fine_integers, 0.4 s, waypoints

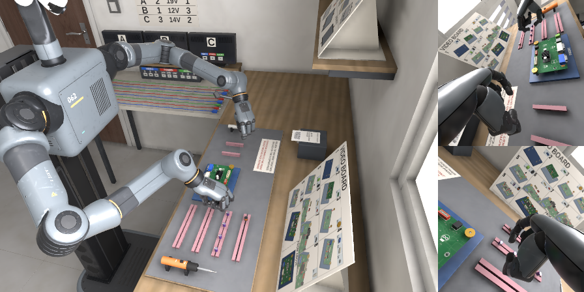R 523 -46 873, 0 0 -100, 100 5 0, 9, tips 17 28 107, 26 64 109, 6 44 75, -13 41 66. L 537 312 913, 0 -1 -100, -55 83 0, 16, tips 17 -23 108, 26 -69 109, 6 -44 75, -13 -40 66. Base. Camera 752 -691 1653, -24 75 -61, 96 26 -6
52342,-4614,87327,-21597,-22814,-30,890,1692,2840,10729,2552,6400,10867,560,4358,7479,-1314,4050,6631,53668,31169,91316,9092,-30034,72,1638,1720,-2332,10768,2593,-6857,10938,560,-4384,7484,-1311,-4017,6628,0,0,0

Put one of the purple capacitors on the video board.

55042,-16830,86280,-19038,-24887,-50,768,1745,2896,10728,2555,6341,10869,560,4373,7420,-1334,4109,6622,53661,31176,91338,9094,-30038,63,1602,1723,-2398,10720,2634,-6886,10933,560,-4393,7408,-1326,-3994,6618,-4,-3,1
